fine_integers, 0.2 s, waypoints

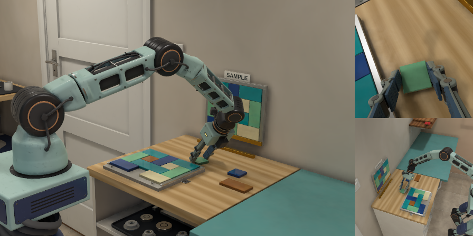R 698 23 27, 18 60 -78, 96 -28 1, 48. Base. Camera -573 -982 640, 72 63 -28, 66 -75 2
69821,2275,2706,-21066,-15874,-7529,4782,0,0,0

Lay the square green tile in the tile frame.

69726,2244,3006,-21066,-15878,-7523,3845,-2,5,0
